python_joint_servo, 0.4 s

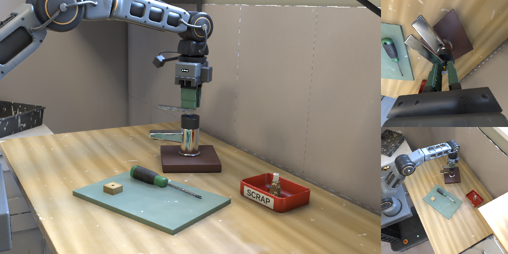R joints -9 43 59 1 78 -127, 627 91 1008, -2 1 -100, 70 72 0, 16. Torso joints 468. Camera 154 -977 1244, 39 89 -25, 92 -40 2
arm.servo_j([-0.154, 0.758, 1.035, 0.013, 1.364, -2.220])
arm.gripper.move(0.016)
torso.move(0.468)

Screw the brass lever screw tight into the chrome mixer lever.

arm.servo_j([-0.149, 0.780, 0.999, 0.028, 1.403, -2.921])
arm.gripper.move(0.000)
